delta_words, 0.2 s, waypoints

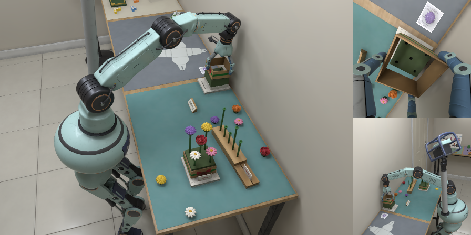R 220 960 1294, -8 100 5, 96 7 27, 120, tips 0 -66 147, 60 34 147, -60 34 147. Base. Camera 1944, 0 72 69, 100 1 0

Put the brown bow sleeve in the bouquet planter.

R down 7 away 1 ccw 1 close 15t500500500i498499501m503499501 B500500500
